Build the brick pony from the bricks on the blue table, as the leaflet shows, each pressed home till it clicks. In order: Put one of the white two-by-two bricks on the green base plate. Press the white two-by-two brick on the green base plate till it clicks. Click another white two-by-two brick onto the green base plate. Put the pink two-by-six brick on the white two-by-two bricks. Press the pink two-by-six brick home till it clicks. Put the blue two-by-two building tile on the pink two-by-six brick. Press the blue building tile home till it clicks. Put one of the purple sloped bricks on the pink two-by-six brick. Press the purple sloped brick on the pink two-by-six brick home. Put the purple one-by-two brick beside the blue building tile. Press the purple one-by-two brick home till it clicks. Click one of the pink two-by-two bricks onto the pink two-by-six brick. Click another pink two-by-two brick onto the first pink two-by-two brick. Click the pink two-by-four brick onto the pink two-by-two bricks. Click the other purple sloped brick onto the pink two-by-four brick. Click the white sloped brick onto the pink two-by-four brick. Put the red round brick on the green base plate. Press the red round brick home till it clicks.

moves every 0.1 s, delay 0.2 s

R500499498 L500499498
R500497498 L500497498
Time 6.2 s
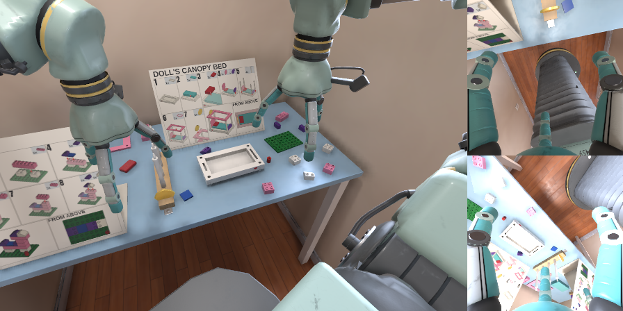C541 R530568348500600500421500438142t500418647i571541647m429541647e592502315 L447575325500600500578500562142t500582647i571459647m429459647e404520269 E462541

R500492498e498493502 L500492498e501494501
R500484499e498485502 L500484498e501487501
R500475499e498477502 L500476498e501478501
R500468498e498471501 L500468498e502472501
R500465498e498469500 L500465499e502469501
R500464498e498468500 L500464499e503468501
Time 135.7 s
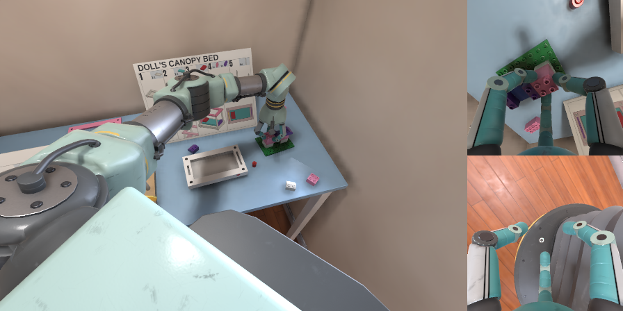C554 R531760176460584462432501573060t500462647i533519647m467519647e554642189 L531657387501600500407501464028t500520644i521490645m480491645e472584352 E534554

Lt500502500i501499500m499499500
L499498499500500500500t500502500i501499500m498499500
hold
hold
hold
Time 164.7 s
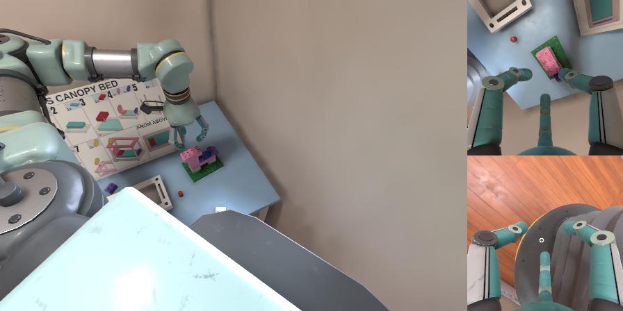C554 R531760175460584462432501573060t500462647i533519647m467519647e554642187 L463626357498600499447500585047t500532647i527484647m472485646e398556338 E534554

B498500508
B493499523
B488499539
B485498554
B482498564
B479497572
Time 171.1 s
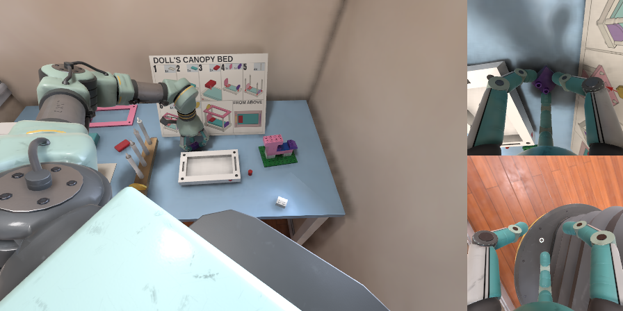C554 R531760175460584462432501573060t500462647i533519647m467519647e554642187 L459666385500600500457500590030t500521645i522490646m478489646e413573344 E534554

L510443497500532500500
L518440496500539500500
L530442494500543500500
L542448492500544500500
L553459491500545500500
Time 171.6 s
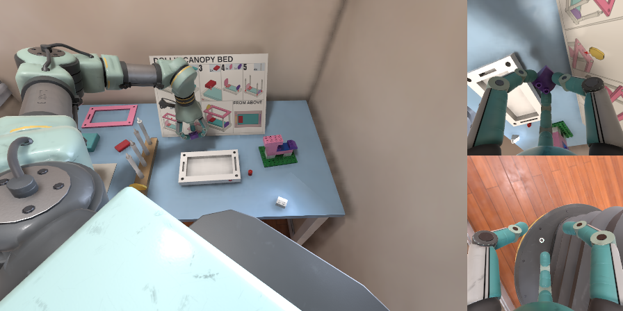C554 R531760175460584462432501573060t500462647i533519647m467519647e554642188 L462649384501600500484500599030t500521645i521490646m478489646e409564344 E534554

L561470490500545500500
L566481489500545500500
L569489489501545499500
L569494488501545499500
L570497488501545499500
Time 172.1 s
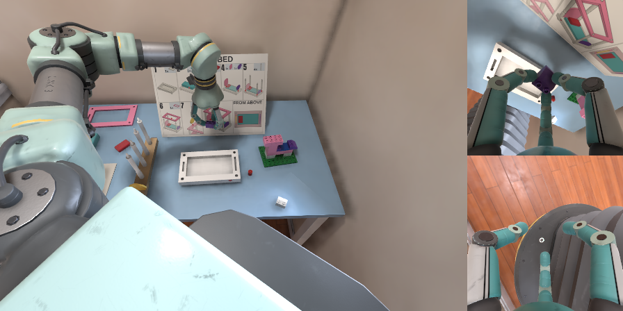C554 R531760175460584462432501573060t500462647i533519647m467519647e554642188 L481634382501600500542500591030t500521645i521490646m478489646e420558350 E534554

L570498488501545499500
L570498488501545499500
L570499488501545499500
L569499488501544499500
L566501489501542499500
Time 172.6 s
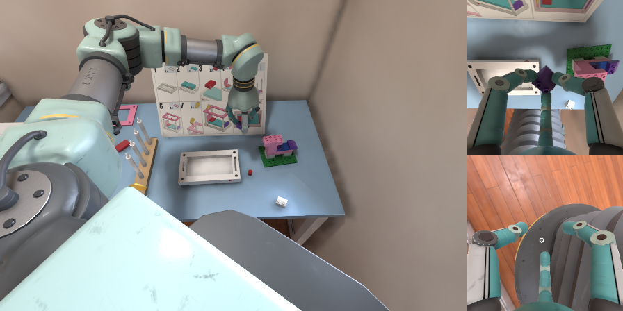C554 R530760175460584462432501573060t500462647i533519647m467519647e554642188 L508633378502600500586499551030t500521645i521490646m478489646e442558356 E534554

L559504490501538499500
L542510492501528499500
L525515494501517499500
L511514497
hold
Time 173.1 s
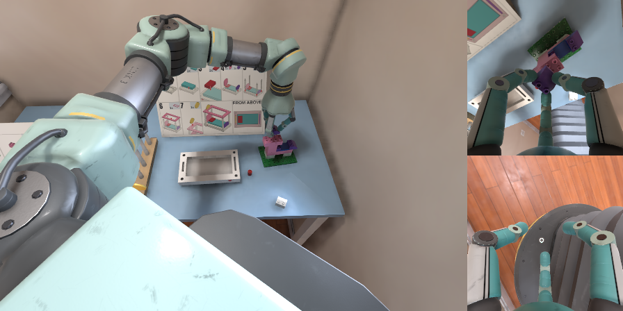C554 R530760175460584462432501573060t500462647i533519647m467519647e553642188 L532634374502600499600498499030t500521645i521490646m478489646e464558357 E534554

hold
hold
L500499499500501500500
hold
hold
